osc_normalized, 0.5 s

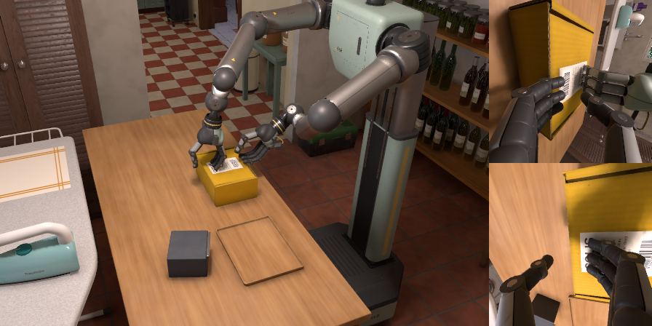R 673 6 109, 21 1 -98, -98 -1 -21, 52, tips 0 -36 145, 23 35 146, 0 33 146, -23 33 147. L 534 5 116, 85 1 -53, 53 1 85, 23, tips 0 25 145, 23 -17 146, 0 -16 146, -23 -18 146. Base. Camera 1057 1325 998, -31 -78 -54, -93 37 0

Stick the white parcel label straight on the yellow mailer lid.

[0.002, 0.000, 0.011, 0.000, 0.000, 0.000, 0.14, 0.000, 0.000, 0.000, 0.000, 0.000, 0.000, 0.000, 0.006, 0.007, 0.000, 0.008, -0.004, -0.114, 0.004, 0.030, 0.000, 0.000, 0.000, 0.68, 0.000, -0.013, -0.003, 0.000, 0.007, 0.000, 0.000, 0.000, 0.002, 0.000, 0.000, 0.000, 0.000, 0.000, 0.000]
